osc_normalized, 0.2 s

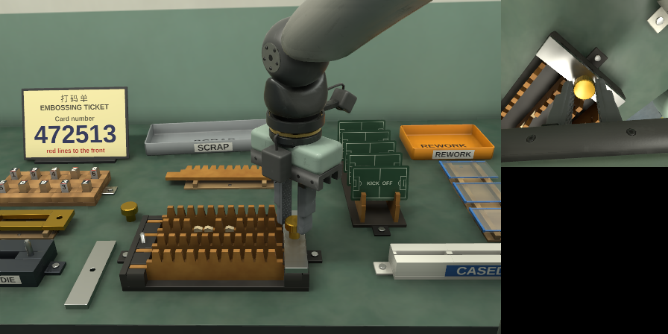R 354 236 866, 0 0 -100, -68 -73 0, 25. Camera -205 260 1239, 88 5 -47, 4 -100 -3

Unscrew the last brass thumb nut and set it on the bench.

[-0.003, -0.001, 0.004, 0.000, 0.000, 0.712, 0.99]
